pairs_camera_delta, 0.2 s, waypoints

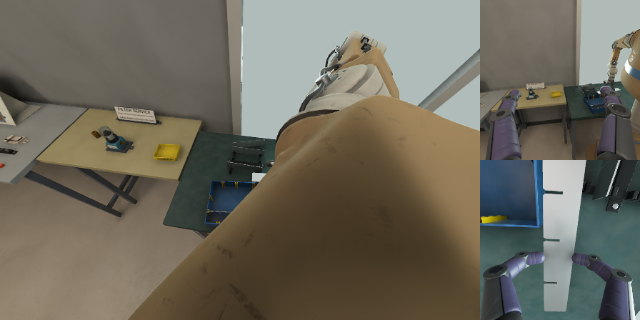R 190 85 740, 0 56 83, 5 -83 56, 39, tips 0 -31 130, 0 25 131. L -469 278 59, 22 -77 60, 97 20 -10, 126, tips 0 75 146, 0 -74 147. Base. Head -58 56. Camera 709, 0 -56 -83

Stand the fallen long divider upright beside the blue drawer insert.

R: position x=+0 y=-8 z=-13 rotation rx=-0.1 ry=+0.0 rz=+0.0 grip=-14 thumb thumb_x=+0 thumb_y=+5 thumb_z=-2 index index_x=+0 index_y=-8 index_z=-3 | L: position x=+0 y=+0 z=+0 | head pan=+0.1 tilt=-0.1
